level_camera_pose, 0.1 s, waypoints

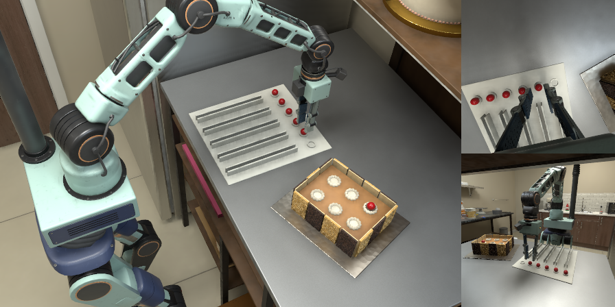R 222 1081 1029, 1 100 0, 45 0 -89, 30. Base. Camera 1140, 0 77 64, 100 -1 0
R556770507501600500545500411030 B500500500

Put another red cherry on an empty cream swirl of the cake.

R556776507501600500545500411030 B501499500
